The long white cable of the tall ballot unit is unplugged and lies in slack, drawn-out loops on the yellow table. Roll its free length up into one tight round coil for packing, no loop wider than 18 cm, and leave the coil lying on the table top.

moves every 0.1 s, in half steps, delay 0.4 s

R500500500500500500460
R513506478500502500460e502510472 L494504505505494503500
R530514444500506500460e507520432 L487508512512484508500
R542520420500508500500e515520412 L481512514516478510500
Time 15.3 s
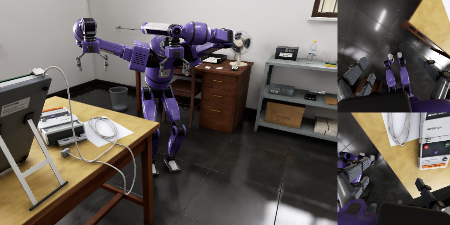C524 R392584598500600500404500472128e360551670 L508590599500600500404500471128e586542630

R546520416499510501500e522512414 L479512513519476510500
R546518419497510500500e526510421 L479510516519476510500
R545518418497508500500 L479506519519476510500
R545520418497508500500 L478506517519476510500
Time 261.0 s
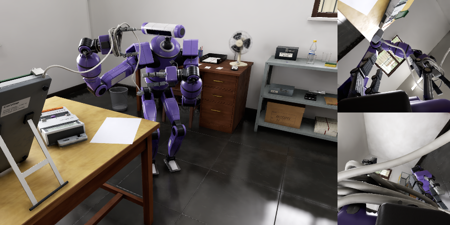C524 R458538560599487492512599491101e390614613 L472588575401512508487450414090e535639631

hold
hold
hold
hold
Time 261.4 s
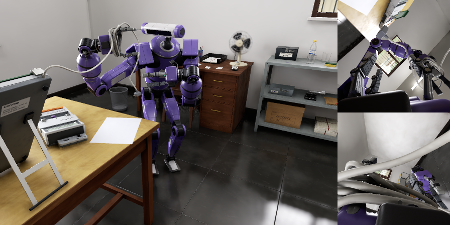C524 R458538560599487492512599491101e390614613 L472588575401512508487450414090e535639631

hold
hold
hold
hold
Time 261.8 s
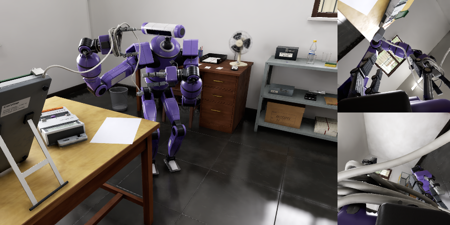C524 R458538560599487492512599491101e390614613 L472588575401512508487450414090e535639631

hold
hold
hold
hold
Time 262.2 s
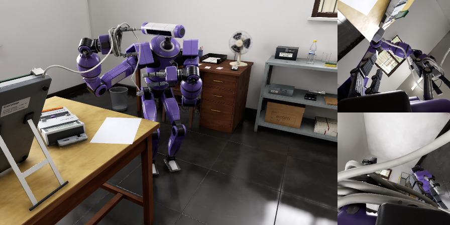C524 R458538560599487492512599491101e390614613 L472588575401512508487450414090e535639631

hold
hold
hold
hold
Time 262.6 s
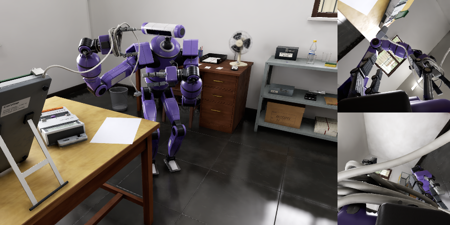C524 R458538560599487492512599491101e390614613 L472588575401512508487450414090e535639631

hold
hold
hold
hold
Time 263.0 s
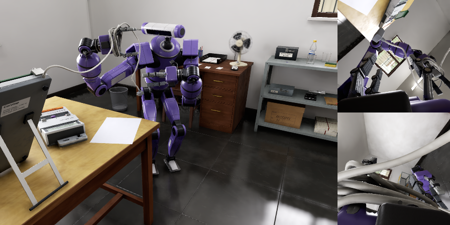C524 R458538560599487492512599491101e390614613 L472588575401512508487450414090e535639631

hold
hold
hold
hold
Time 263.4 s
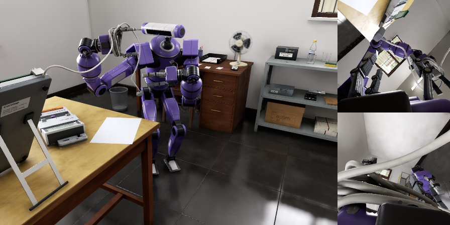C524 R458538560599487492512599491101e390614613 L472588575401512508487450414090e535639631

hold
hold
hold
hold
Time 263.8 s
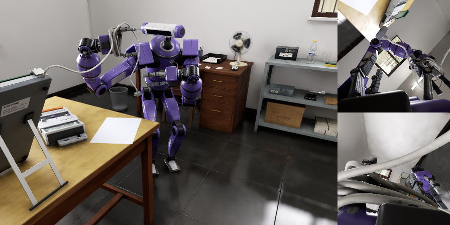C524 R458538560599487492512599491101e390614613 L472588575401512508487450414090e535639631

hold
hold
hold
hold
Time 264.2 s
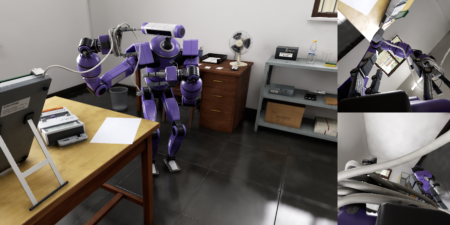C524 R458538560599487492512599491101e390614613 L472588575401512508487450414090e535639631

hold
hold
hold
hold
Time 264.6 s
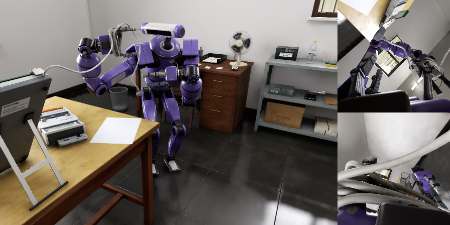C524 R458538560599487492512599491101e390614613 L472588575401512508487450414090e535639631

hold
hold
hold
hold
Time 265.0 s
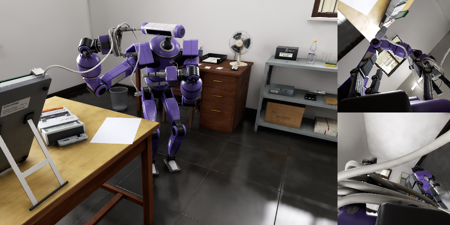C524 R458538560599487492512599491101e390614613 L472588575401512508487450414090e535639631

hold
hold
hold
hold
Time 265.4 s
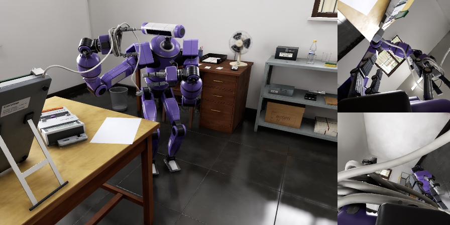C524 R458538560599487492512599491101e390614613 L472588575401512508487450414090e535639631

hold
hold
hold
hold
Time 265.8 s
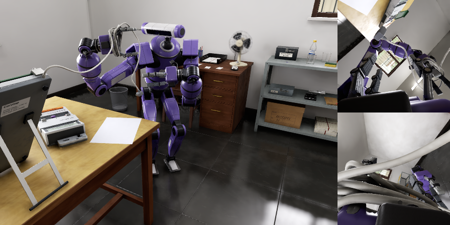C524 R458538560599487492512599491101e390614613 L472588575401512508487450414090e535639631

hold
hold
hold
hold
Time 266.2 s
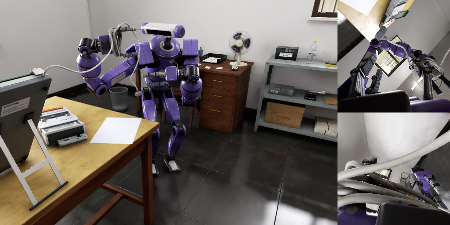C524 R458538560599487492512599491101e390614613 L472588575401512508487450414090e535639631

hold
hold
hold
hold
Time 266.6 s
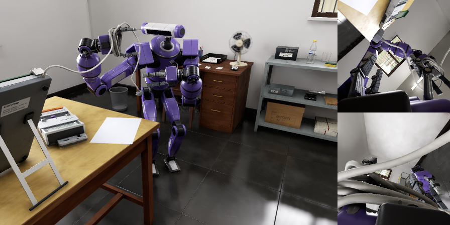C524 R458538560599487492512599491101e390614613 L472588575401512508487450414090e535639631

hold
hold
hold
hold
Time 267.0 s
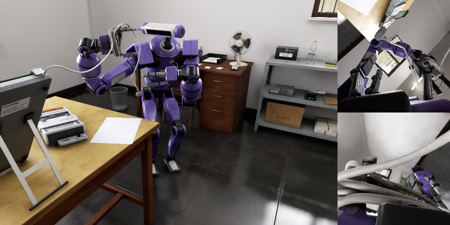C524 R458538560599487492512599491101e390614613 L472588575401512508487450414090e535639631

hold
hold
hold
hold
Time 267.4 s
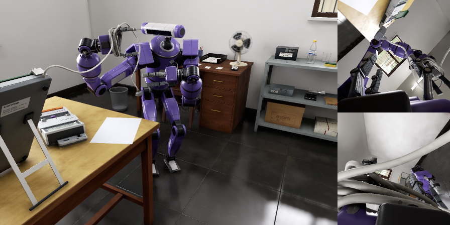C524 R458538560599487492512599491101e390614613 L472588575401512508487450414090e535639631

hold
hold
hold
hold
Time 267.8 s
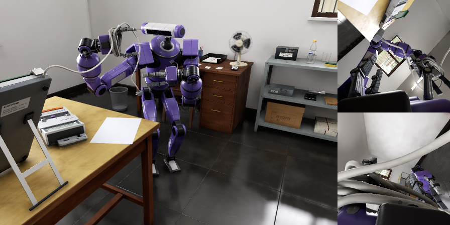C524 R458538560599487492512599491101e390614613 L472588575401512508487450414090e535639631

hold
hold
hold
hold
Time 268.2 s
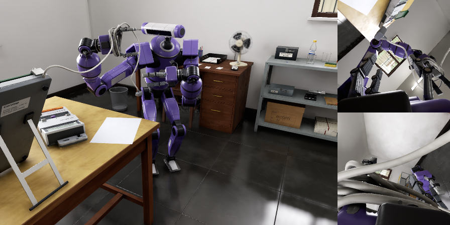C524 R458538560599487492512599491101e390614613 L472588575401512508487450414090e535639631

hold
hold
hold
hold
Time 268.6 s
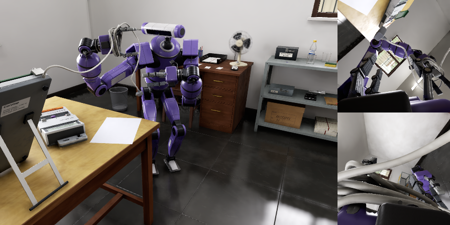C524 R458538560599487492512599491101e390614613 L472588575401512508487450414090e535639631

hold
hold
hold
L506466492511500498487
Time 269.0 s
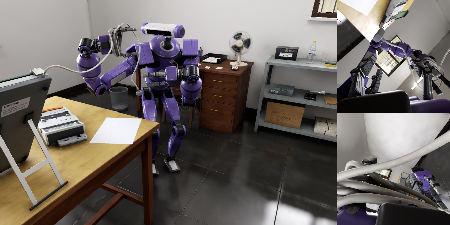C524 R458538560599487492512599491101e390614613 L472588575401512508487450414090e535639631

L514432482520498496500e502448460
L514416482523496496500
L510416491523496496500
L507410499523496496486
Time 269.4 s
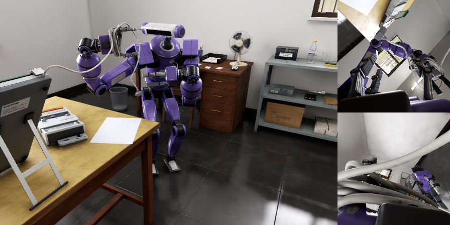C524 R458538560599487492512599491101e390614613 L472587575401512508487452413090e535639631

L505406509524496497500
L498410515524496497500
L489418518521496497493
L478434514520496498500
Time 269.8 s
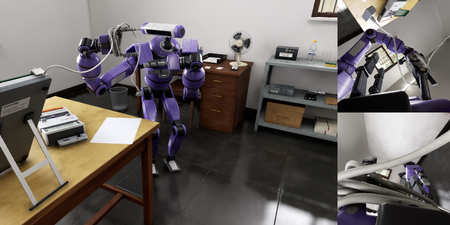C524 R458538560599487492512599491101e389614613 L475569572401514509487468406074e536626622

L468452512517496498486
L461472508513498499500e472478495
L459488505507498499500
L459498505
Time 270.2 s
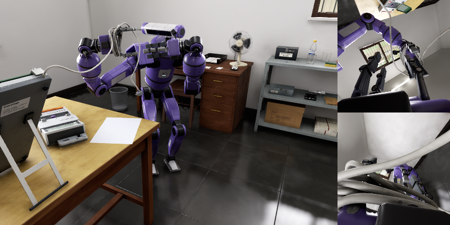C524 R458538560599487492512599491101e389614613 L473550575402515508489486402064e536613616

L464500505
L479502503
hold
L500500500
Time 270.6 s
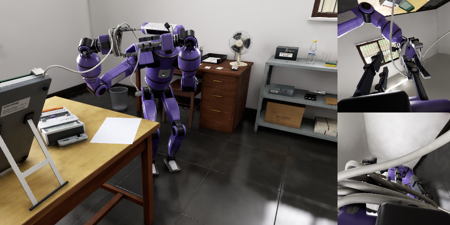C524 R458538560599487492512599491101e390614613 L465545577402516508491494401051e532608615

hold
hold
hold
hold
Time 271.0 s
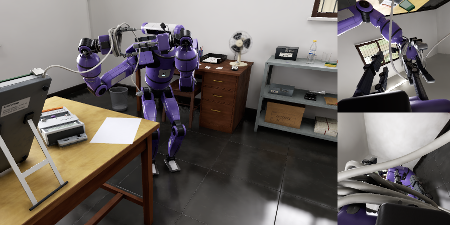C524 R458538560599487492512599491101e390614613 L461545577402516508491494401051e529608615

hold
hold
hold
L500500500
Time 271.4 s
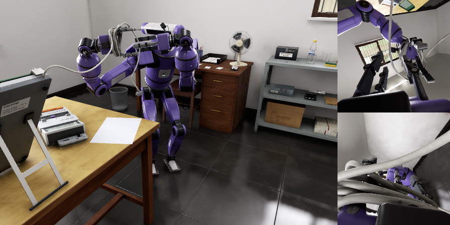C524 R458538560599487492512599491101e389614613 L461545577402516508491494401051e529608615

hold
hold
hold
L500500500500500500460
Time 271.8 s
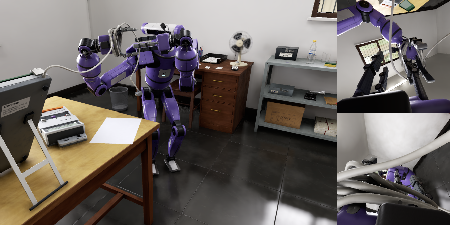C524 R458538560599487492512599491101e389614613 L461545577402516508491494401051e529608615

L500500500500500500460
L500500500500500500460
L500500500500500500460
L500500500500500500472
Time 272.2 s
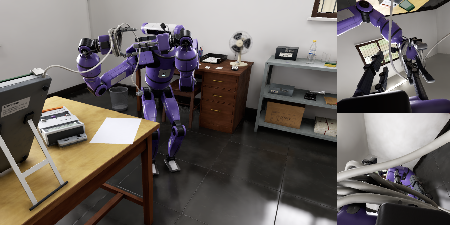C524 R458538560599487492512599491101e389614613 L461545577402516508491494401051e529608615

hold
hold
hold
hold
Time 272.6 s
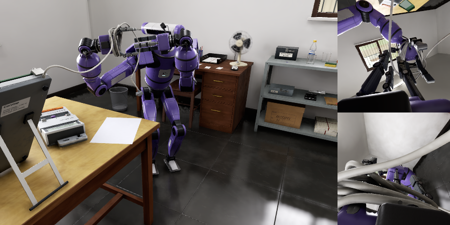C524 R458538560599487492512599491101e389614613 L461545577402516508491494401011e529608615

hold
hold
hold
hold
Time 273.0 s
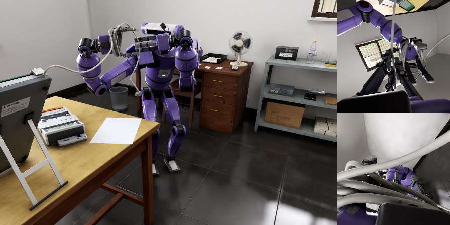C524 R458538560599487492512599491101e389614613 L461545577402516508491494401005e529608615

hold
hold
hold
hold
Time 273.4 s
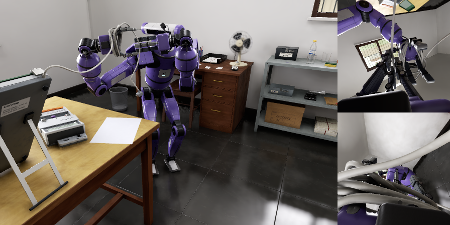C524 R458538560599487492512599491101e389614613 L461545577402516508491494401005e529608615

hold
hold
hold
hold
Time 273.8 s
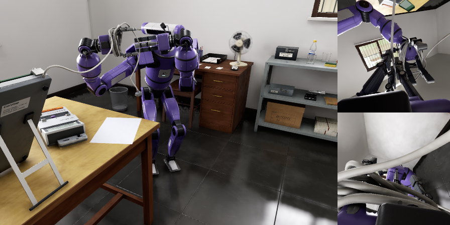C524 R458538560599487492512599491101e389614613 L461545577402516508491494401005e529608615

hold
hold
hold
hold
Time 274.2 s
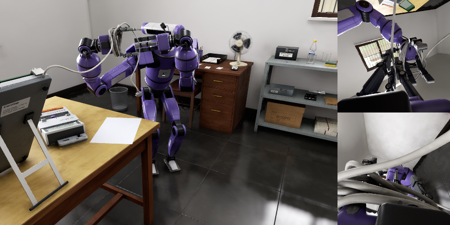C524 R458538560599487492512599491101e389614613 L461545577402516508491494401005e529608615

hold
hold
hold
hold
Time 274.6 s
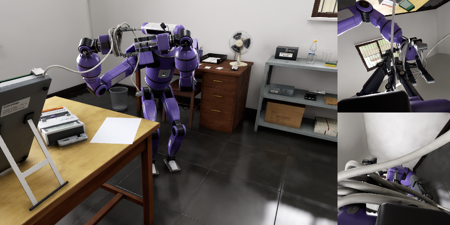C524 R458538560599487492512599491101e389614613 L461545577402516508491494401005e529608615

hold
hold
hold
hold
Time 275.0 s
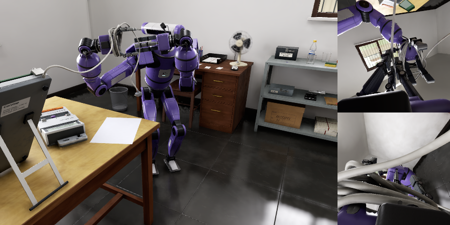C524 R458538560599487492512599491101e389614613 L461545577402516508491494401005e529608615

hold
hold
hold
hold
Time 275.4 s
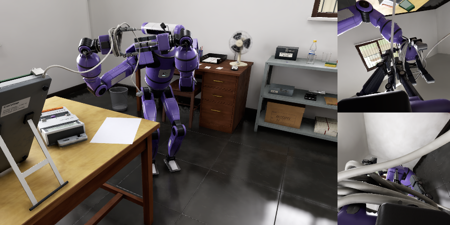C524 R458538560599487492512599491101e389614613 L461545577402516508491494401005e529608615

hold
L492490509503500500500
L483482517
L472482520501500501500
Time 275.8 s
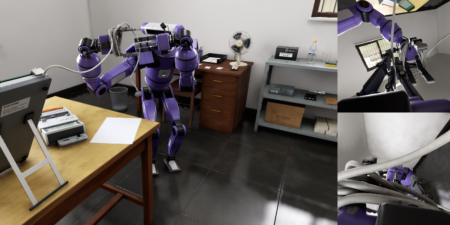C524 R458538560599487492512599491101e389614613 L461545577402516508491494401005e529608615

L464490516504500502500
L460498512505500503500
L457502509507500505500
L458506507507500505500
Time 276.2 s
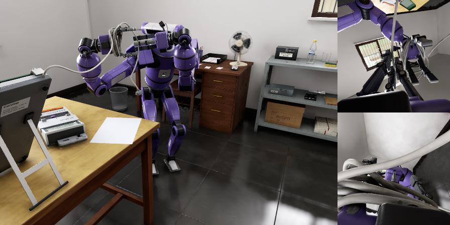C524 R458538560599487492512599491101e389614613 L458543579401515508491495400005e528607615

L460510503505498506500
L466518501505498506500
L472526498505500506500
L479534494504500507500
